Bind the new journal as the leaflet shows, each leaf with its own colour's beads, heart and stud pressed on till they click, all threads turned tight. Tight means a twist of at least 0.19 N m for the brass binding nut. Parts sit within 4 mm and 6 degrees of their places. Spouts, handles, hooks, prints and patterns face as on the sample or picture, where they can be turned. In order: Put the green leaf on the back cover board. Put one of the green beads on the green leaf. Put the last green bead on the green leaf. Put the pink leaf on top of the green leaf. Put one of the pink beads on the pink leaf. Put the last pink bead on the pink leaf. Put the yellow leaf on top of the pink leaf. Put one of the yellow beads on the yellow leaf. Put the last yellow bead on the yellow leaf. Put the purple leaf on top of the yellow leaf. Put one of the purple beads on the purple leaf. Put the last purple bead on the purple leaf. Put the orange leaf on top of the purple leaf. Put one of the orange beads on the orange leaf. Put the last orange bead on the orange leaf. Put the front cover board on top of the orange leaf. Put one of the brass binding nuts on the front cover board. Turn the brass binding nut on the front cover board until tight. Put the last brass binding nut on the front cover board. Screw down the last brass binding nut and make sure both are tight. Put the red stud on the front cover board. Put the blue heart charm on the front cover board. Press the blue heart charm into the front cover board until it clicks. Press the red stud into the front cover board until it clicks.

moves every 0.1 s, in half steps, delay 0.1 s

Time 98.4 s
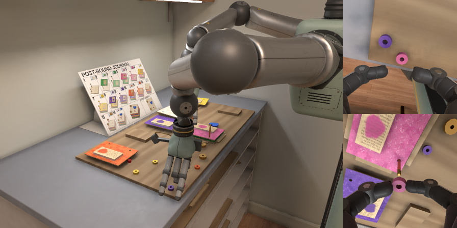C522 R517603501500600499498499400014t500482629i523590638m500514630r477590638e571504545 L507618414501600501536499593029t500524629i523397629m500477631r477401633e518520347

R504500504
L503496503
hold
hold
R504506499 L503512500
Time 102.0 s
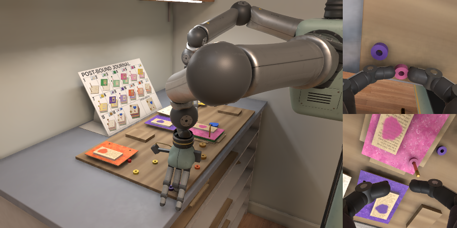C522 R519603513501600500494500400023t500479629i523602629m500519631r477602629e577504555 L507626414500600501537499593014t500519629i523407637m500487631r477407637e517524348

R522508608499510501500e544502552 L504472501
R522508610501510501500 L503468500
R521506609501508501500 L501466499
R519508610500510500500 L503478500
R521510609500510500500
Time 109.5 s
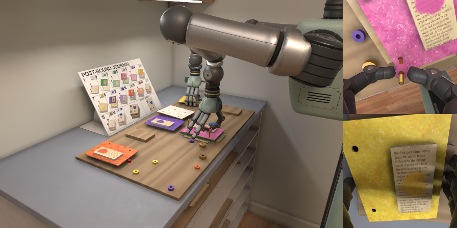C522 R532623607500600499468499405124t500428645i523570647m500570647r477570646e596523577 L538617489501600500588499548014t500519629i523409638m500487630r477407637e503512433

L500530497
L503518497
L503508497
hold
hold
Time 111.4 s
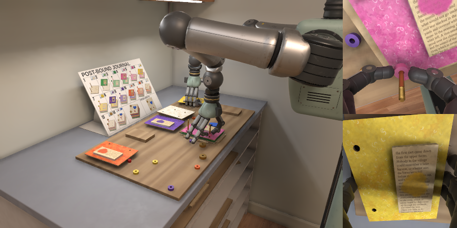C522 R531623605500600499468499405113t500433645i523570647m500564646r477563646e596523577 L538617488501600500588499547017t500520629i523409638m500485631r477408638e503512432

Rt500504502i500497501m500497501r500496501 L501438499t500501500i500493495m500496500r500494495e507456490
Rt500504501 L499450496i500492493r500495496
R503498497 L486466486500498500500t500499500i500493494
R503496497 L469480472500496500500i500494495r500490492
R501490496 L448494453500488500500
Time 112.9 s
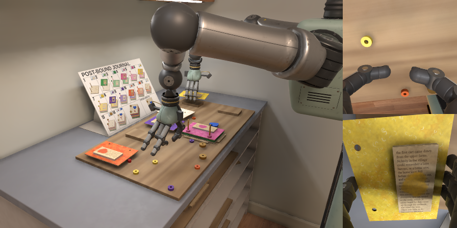C522 R531614605500600499468499405112t500434646i523568648m500563647r477563647e597518577 L493612451501600501567498574023t500521629i523398629m500481631r477400631e501512381

L420516433499482501500
L424516435500482503500e507510473
L431516439500484503500
L445510453501488501500
L463506469500492500500
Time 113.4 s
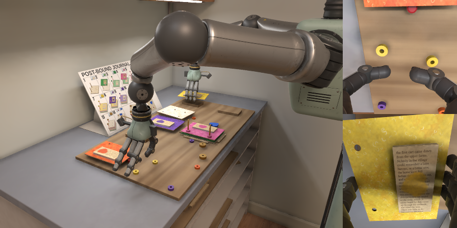C522 R531614605500600499468499405112t500434646i523568648m500563647r477563647e597518577 L472617433500600501554499584023t500521629i523398629m500481631r477400631e504515372

L482502484
hold
hold
hold
hold
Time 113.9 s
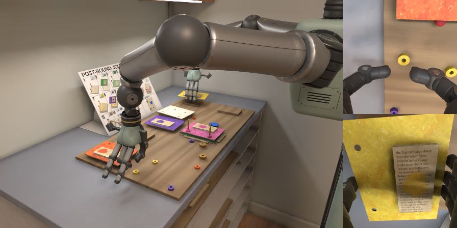C522 R531614605500600499468499405112t500434646i523568648m500563647r477563647e597518577 L469618430500600501552499585023t500521629i523398629m500481631r477400631e504516372

hold
hold
L504498501
hold
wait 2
R504496490500490500500 L504512501500498500500t500502500m500497500
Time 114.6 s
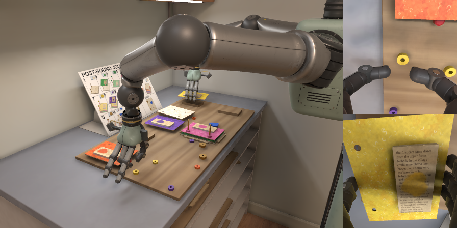C522 R531614605500600499468499405112t500434646i523568648m500563647r477563647e597518577 L469618430500600501552499585023t500521629i523398629m500481631r477400631e504516372

R504496479500482500500 L508524503
R504494470500474500500 L507530501t500502500
R504492465500468500500 L504528501
R504492462500464500500 L503524500
R504494459500462500500 L501516499
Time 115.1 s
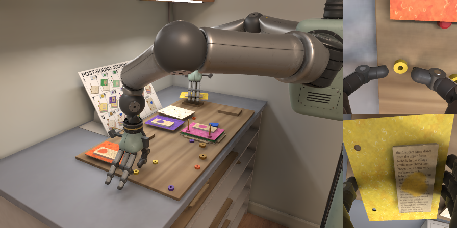C522 R532613597500600500493500400112t500434646i523568648m500563647r477563647e600515578 L470625431501600501552499586027t500523629i523398629m500478631r477400631e502519374

R504492459500464500500
R504492459500464500500e499484496
R504494459500464500500e497482494 L503498500
R504492459500462500500
R504492459500462500500
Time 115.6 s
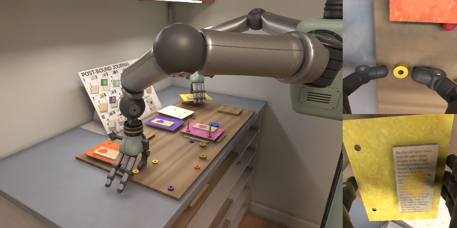C522 R533611585500600500532500405112t500434646i523568648m500563647r477563647e601510578 L470626431500600501552499586027t500523629i523398629m500478631r477400631e502519374

R503492460499464501500
R504494459500464500500
R504494459500464500500
R504492459500464500500e494500497
R503492460500462500500e496504499
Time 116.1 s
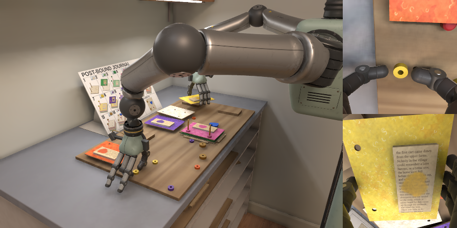C522 R533609574500600501562500422112t500434646i523568648m500563647r477563647e602507578 L470626431500600501552499586027t500523629i523398629m500478631r477400631e502519374

R504494462499462499500
R504494462500464500500
R504492459500464500500
R504492459500464500500
R506492460499464501500
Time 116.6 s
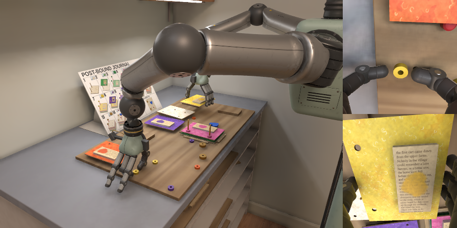C522 R534608563500600501586500448112t500434646i523568648m500563647r477563647e601505576 L470626431500600501552499586027t500523629i523398629m500478631r477400631e502519374

R506494460499464501500
R503494460500462500500
R503492460500462500500
R504492459500464500500
R504492459500464500500
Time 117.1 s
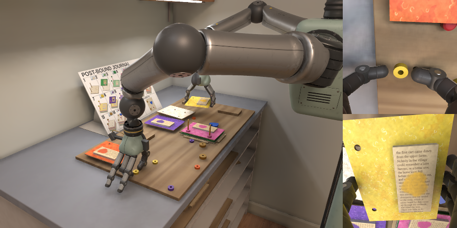C522 R535606552500600500598500481112t500434646i523568648m500563647r477563647e599502574 L470626431500600501552499586027t500523629i523398629m500478631r477400631e502519374

R503492460500464500500e484484484
R504492462500464500500
R506494460500464500500
R504494462500462500500
R504492462500462500500
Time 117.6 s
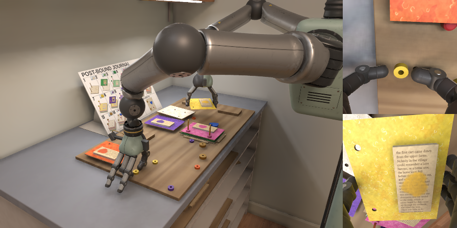C522 R535605542500600501599500513112t500434646i523568648m500563647r477563647e596498571 L470626431500600501552499586027t500523629i523398629m500478631r477400631e502519374

R504492459499464501500
R504494459499464501500
R504494462500464500500
R504492462500464500500
R506492460500464500500
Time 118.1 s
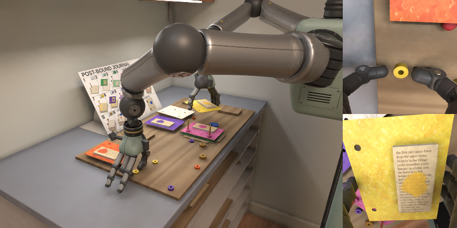C522 R536603531499600500589501546112t500434646i523568648m500563647r477563647e593496567 L470626431500600501552499586027t500523629i523398629m500478631r477400631e502519374

R506494460500462500500e483486477
R503494460500462500500
R504492462500464500500
R504492462500464500500
R506494463500466500500
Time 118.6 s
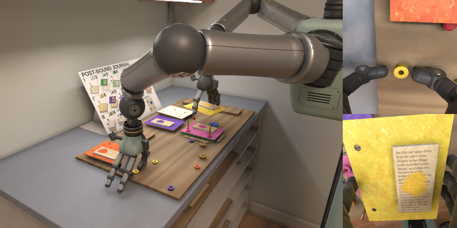C522 R537602520499600500567500574112t500434646i523568648m500563647r477563647e589492561 L470626431500600501552499586027t500523629i523398629m500478631r477400631e502519374

R504494465497468500500 L503498500
R504494473497474500500
R503496483500484500500
R503498492500492500500
hold
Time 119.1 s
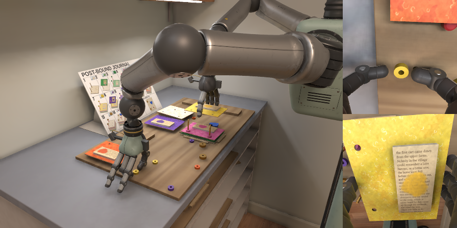C522 R537601514499600499550501586112t500434646i523568648m500563647r477563647e586491558 L470626431500600501552499586027t500523629i523398629m500478631r477400631e502519374

hold
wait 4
R503498503
hold
hold
hold
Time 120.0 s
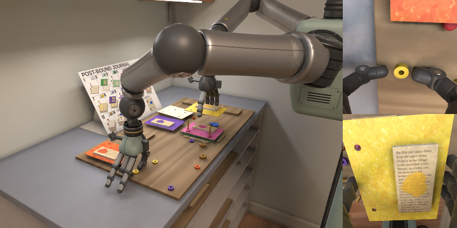C522 R537601514500600499551501586112t500434646i523568648m500563647r477563647e586491558 L470626431500600501552499586027t500523629i523398629m500478631r477400631e502519374

R496502479501500501500
R489508460
R489510458501500501500
R492508466500500503500
R496506479
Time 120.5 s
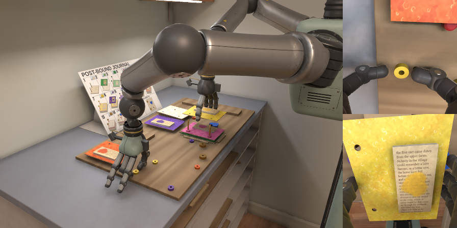C522 R534603505498600500550501586112t500434646i523568648m500563647r477563647e581493553 L469626430501600501552499586027t500523629i523398629m500478631r477400631e502519374

R500506489
R500508494
R500510497
R501510499e492504491
R504510499
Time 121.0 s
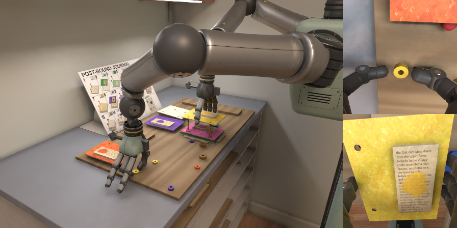C522 R534606504498600500551501586112t500434646i523568648m500563647r477563647e579494551 L470626431500600501552499586027t500523629i523398629m500478631r477400631e502519374

R503510500
R504512501
hold
hold
hold
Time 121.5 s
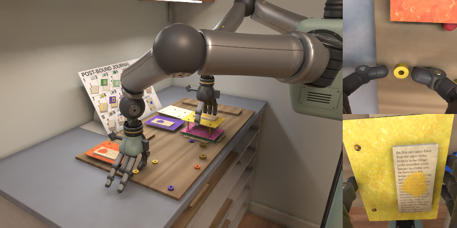C522 R534608504498600500551501586112t500434646i523568648m500563647r477563647e578495551 L470626431500600501552499586027t500523629i523398629m500478631r477400631e502519374

R503516500
R503532500
R503538500
R501538501
R501530501
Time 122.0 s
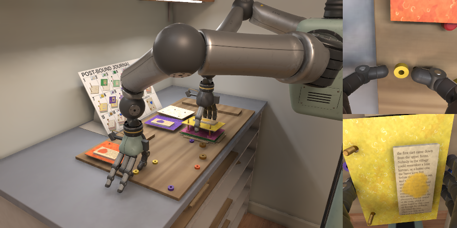C522 R534617504498600499551501586111t500434646i523568648m500563647r477562647e576501551 L469626431500600501552499586027t500523629i523398629m500478631r477400631e502519374

R504518501
R503506500
hold
hold
hold
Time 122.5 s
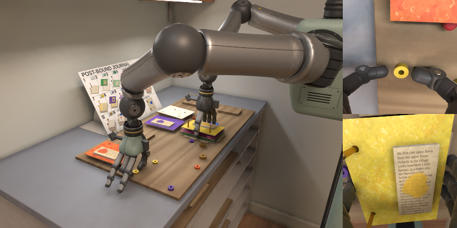C522 R534619504498600500551501586111t500434646i523568648m500563647r477562647e575502550 L470626431500600501552499586027t500523629i523398629m500478631r477400631e502519374

R503498500500502500500t500501500 L503502500t500496500m500503500r500498498
Rt500501500m500499500r500499500 L504504501500500503500t500494500m500505500
Rt500499500i500501500m500501500r500501500 Lm500505500
R503496500 L503502500500500500500m500505500
R503486500t500499500i500502500m500502500r500501500 Lt500498500m500505500
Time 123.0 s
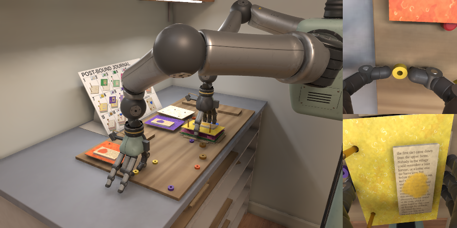C522 R534618504498600500551501586114t500433646i523569648m500564647r477564647e575502550 L470627431500600501552499586017t500518629i523398629m500483630r477400632e502520374

R501472501t500499500i500502500r500502500 Lt500498500m500505500
R501452501t500498500m500502500 Lt500501500i500501501m500501500
R503438500i500499500r500502500 Li500505504m500502499r500500499
R503438500t500498500i500500499m500503500r500504500 Lt500499500i500506505m500503499r500501501
R503448506i500500499 L504500499t500499500i500506505r500502501
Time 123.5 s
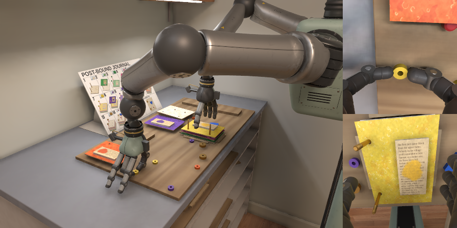C522 R534605504498600500551501586120t500430645i523569647m500568647r477568646e579495551 L470627431500600501552499586016t500518628i523402633m500485630r477403634e502520374

R501460521t500499500i500500499e520472506 Li500506505r500501500
R500472540500498500500 L503498500
R498480566 L503494500r500505503
R495484592 L503486500
R497490605500498497500 L504476501
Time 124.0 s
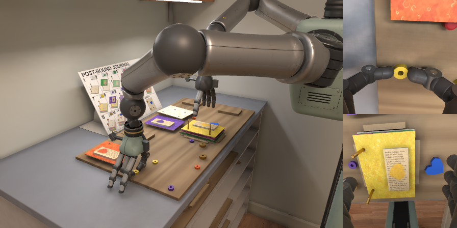C522 R532599521498600500550501586122t500429645i523569647m500569647r477569646e587490558 L470625431500600501552499586015t500518629i523407637m500485630r477408637e503519373

R494492607 L504470501
R494494605 L503468500
R495494603501500499500e525518531 L501466501
R495494603e521532535 L503476500
R497496596501498499500e517532531
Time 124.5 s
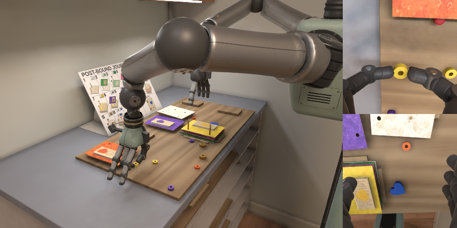C522 R529597549500600500550500587122t500429645i523569647m500569647r477569646e595493567 L470618431500600501552499586015t500518629i523407637m500485630r477409637e504516372

R498496575
R500496548
R501496521
R503498506500500500500
hold
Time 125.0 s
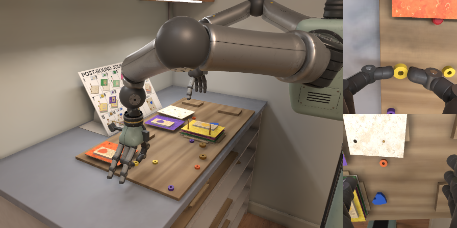C522 R529597558500600500549500587122t500429645i523569647m500569647r477569646e597495570 L470618431500600501552499586015t500518629i523407637m500485630r477409637e504516372

hold
L514494520500496500500
L528490540500492500500
R503498500 L542486560499488501500e487488544
L552482572499484501500e486486554
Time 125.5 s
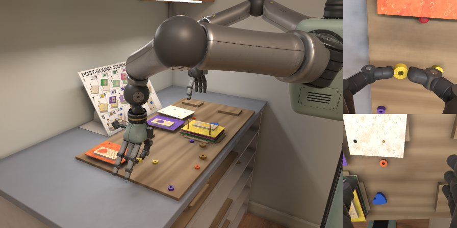C522 R529597558500600500549500587122t500429645i523569647m500569647r477569646e597495570 L475617438500600501547499588015t500518629i523407637m500485630r477409637e502515376

L558478581500484500500t500498499r500501501e486490562
L561480584501484499500e487492566
L561480584501482499500e490488572
L559480582500482500500e491492574
L559478582500482500500e494494576
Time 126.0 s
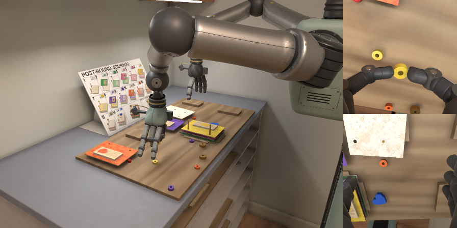C522 R529597558500600500549500587122t500429645i523569647m500569647r477569646e597495570 L490612461500600501532500595015t500518629i523407637m500485630r477409638e499512394

L559480582500482500500e498492583
L561480584501482499500e507476589
L559480582501482499500e511476588
L558480581500482500500e512488583
L558480581501484499500e517496585
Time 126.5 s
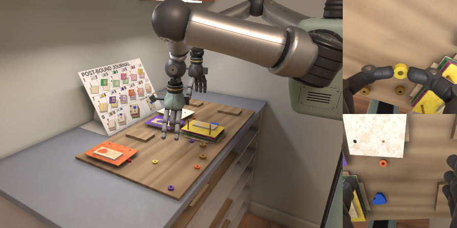C522 R529597558500600500549500587122t500429645i523569647m500569647r477569646e597495570 L507606486500600500514500599015t500518629i523407637m500485630r477410638e500507416

L555482578501484499500e521494581
L551482571500484500500e528478576
L541486552501488501500e525480559
L527490535501492501500
L513494516501496499500
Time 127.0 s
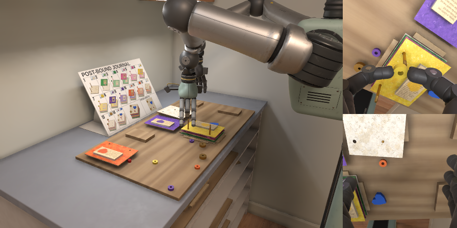C522 R529597559500600500549500587122t500429645i523569647m500569647r477569646e597495570 L517603501500600500503500600015t500518629i523407637m500485630r477410638e506503433

hold
L500498497
hold
hold
hold
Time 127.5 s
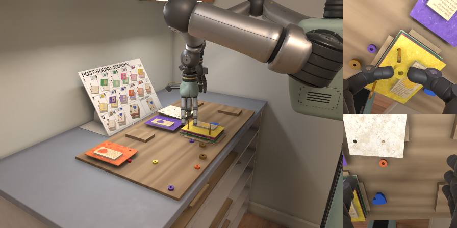C522 R529597558500600500549500587122t500429645i523569647m500569647r477569646e597495570 L517603502501600501502499600015t500518629i523407637m500485630r477410638e506503434

L501500496
hold
hold
L500498497
hold
hold
